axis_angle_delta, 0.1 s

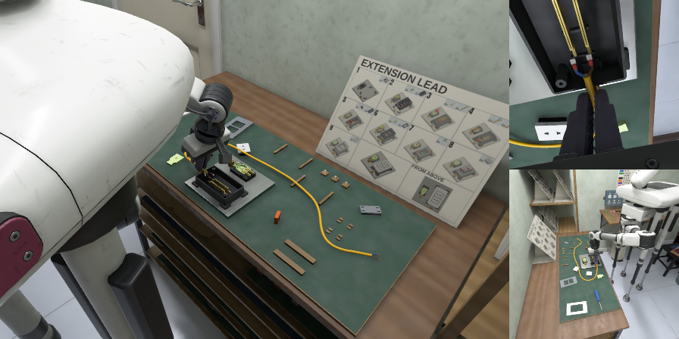R 578 22 60, 11 30 -95, -93 38 1, 4. Base. Camera -12 -348 636, 71 26 -65, 37 -93 2

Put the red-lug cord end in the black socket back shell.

position: 0.1 -0.1 -0.4; rotation: -0.07 -0.11 -0.99 0.1; gripper: 0.0
base: 0.0 0.0 0.0
